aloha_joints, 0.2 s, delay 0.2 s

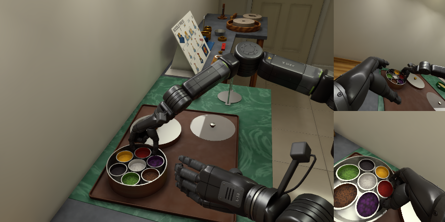R joints 109 29 -113 74 74 -52 73, 684 -165 56, 4 17 -98, 97 -25 0, 41, tips 15 9 124, 14 85 125, 7 43 74, -10 41 65, -21 39 59. L joints 52 36 -10 120 68 -71 61, 501 121 260, 13 -86 -50, -97 0 -24, 96, tips 15 12 123, 21 -106 124, 4 -106 125, -13 -107 122, -28 -104 102. Torso joints 223. Camera 565 547 676, 4 -84 -54, -100 -5 -1
[0.900, 0.630, -0.177, 2.099, 1.189, -1.232, 1.067, 1.00, 0.015, 0.012, 0.123, 0.021, -0.106, 0.124, 0.004, -0.106, 0.125, -0.013, -0.107, 0.122, -0.028, -0.104, 0.102, 1.909, 0.507, -1.978, 1.289, 1.297, -0.899, 1.273, 0.42, 0.015, 0.009, 0.124, 0.014, 0.085, 0.125, 0.007, 0.043, 0.074, -0.010, 0.041, 0.065, -0.021, 0.039, 0.059, 0.223]

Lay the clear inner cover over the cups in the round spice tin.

[0.896, 0.630, -0.178, 2.098, 1.188, -1.230, 1.065, 1.00, 0.015, 0.012, 0.123, 0.021, -0.106, 0.124, 0.004, -0.106, 0.125, -0.013, -0.107, 0.122, -0.028, -0.104, 0.102, 1.958, 0.503, -1.971, 1.279, 1.354, -0.934, 1.231, 0.42, 0.015, 0.009, 0.124, 0.015, 0.085, 0.125, 0.007, 0.043, 0.074, -0.010, 0.040, 0.065, -0.021, 0.039, 0.059, 0.224]
